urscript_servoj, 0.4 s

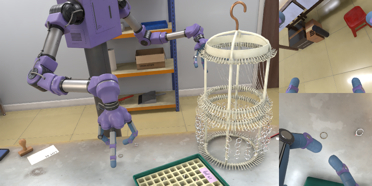R joints 6 49 89 88 -114 13, 504 -563 824, 3 2 -100, 91 41 4, 26, tips 0 -23 163, 146 0 157, 0 23 163, -146 0 157. L joints 10 33 92 91 -77 62, 668 327 898, 54 -55 -64, -72 -70 -1, 195, tips 0 110 179, 110 0 179, 0 -110 179, -110 0 179. Camera 1049 -1260 1458, -47 78 -42, 88 47 -11
servoj([0.0978, 0.8550, 1.5604, 1.5295, -1.9935, 0.2334]) # right
rq_move(221) # right
set_thumb([0.000, -0.023, 0.163]) # right
set_index([0.146, 0.000, 0.157]) # right
set_middle([0.000, 0.023, 0.163]) # right
set_ring([-0.146, 0.000, 0.157]) # right
servoj([0.1778, 0.5758, 1.6001, 1.5931, -1.3517, 1.0847]) # left
rq_move(0) # left
set_thumb([0.000, 0.110, 0.179]) # left
set_index([0.110, 0.000, 0.179]) # left
set_middle([0.000, -0.110, 0.179]) # left
set_ring([-0.110, 0.000, 0.179]) # left

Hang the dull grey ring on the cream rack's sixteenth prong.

servoj([0.1088, 0.8121, 1.5268, 1.4810, -2.0238, 0.2232]) # right
set_middle([0.000, 0.022, 0.163]) # right
servoj([0.1781, 0.5758, 1.5993, 1.5943, -1.3518, 1.0838]) # left
